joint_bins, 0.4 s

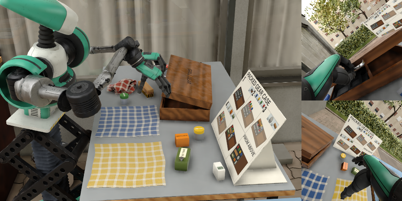R joints 100 26 -77 111 -120 97 -101, 483 7 1044, 0 0 -100, 100 0 0, 96, tips 15 -12 123, 21 106 124, 4 106 125, -13 107 122, -28 104 102. L joints -41 53 45 138 36 -42 34, 446 387 964, 48 3 -88, -88 -6 -48, 0, tips 16 -44 122, 23 -53 124, 6 -50 123, -10 -43 56, -22 -42 51. Torso joints 235. Base. Camera 756 -1311 1702, -19 87 -46, 98 20 -3

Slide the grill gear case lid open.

128 128 128 128 128 128 128 255 128 128 128 128 128 128 128 128 128 128 128 128 128 128 128 139 157 145 119 153 110 135 0 128 128 128 128 128 128 128 128 128 128 128 128 128 128 128 127 128 128 128
